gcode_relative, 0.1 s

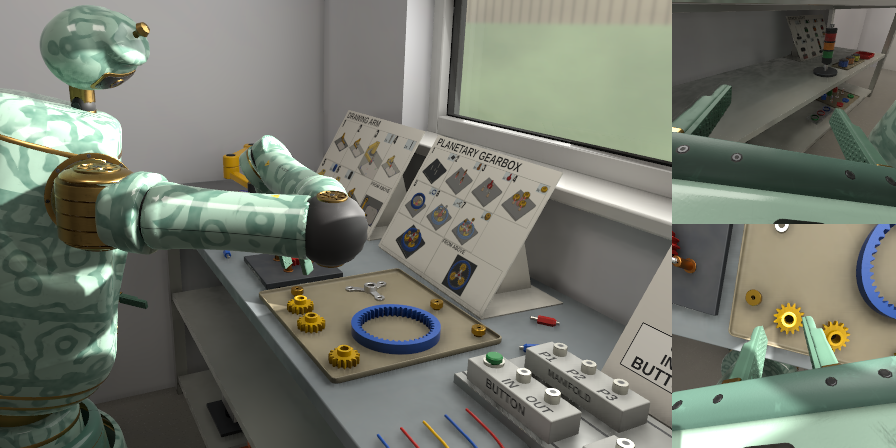R 469 -120 857, 30 13 -95, 40 -92 0, 41. L 232 309 607, 69 -72 -7, -71 -66 -25, 110. Base. Camera 24 -1100 1276, 45 84 -30, 88 -47 1

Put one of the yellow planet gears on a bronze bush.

T1 G91 G1 X0.4 Y-0.4 Z-4.6
